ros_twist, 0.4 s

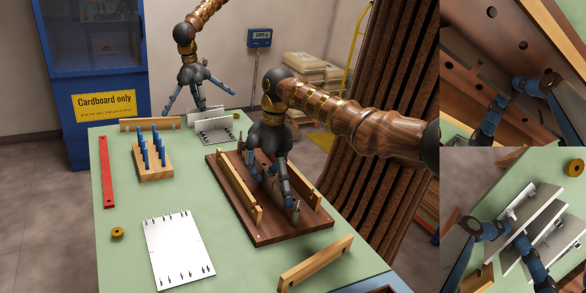R 462 -402 912, -19 14 -97, 0 99 14, 14, tips 0 -17 179, 144 0 159, 0 17 178, -146 0 157. L 419 71 903, 2 1 -100, -100 0 -2, 6, tips 0 12 178, 140 0 162, 0 -13 178, -139 0 163. Base. Camera 829 722 1475, -32 -78 -53, -94 35 5

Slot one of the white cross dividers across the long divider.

right_twist: {linear: {x: 0.000, y: -0.004, z: -0.007}, angular: {x: 0.00, y: 0.00, z: 0.00}}
right_gripper: {position: 0.015}
right_thumb: {thumb_x: 0.000, thumb_y: 0.000, thumb_z: 0.000}
right_index: {index_x: 0.000, index_y: 0.000, index_z: 0.000}
right_middle: {middle_x: 0.000, middle_y: 0.000, middle_z: 0.000}
right_ring: {ring_x: 0.000, ring_y: 0.000, ring_z: 0.000}
left_twist: {linear: {x: -0.001, y: 0.000, z: 0.090}, angular: {x: 0.00, y: 0.00, z: 0.00}}
left_gripper: {position: 0.019}
left_thumb: {thumb_x: 0.000, thumb_y: 0.009, thumb_z: 0.001}
left_index: {index_x: 0.008, index_y: 0.000, index_z: -0.007}
left_middle: {middle_x: 0.000, middle_y: -0.007, middle_z: 0.000}
left_ring: {ring_x: -0.007, ring_y: 0.000, ring_z: -0.006}
cmd_vel: {linear: {x: 0.000, y: 0.000}, angular: {z: 0.000}}
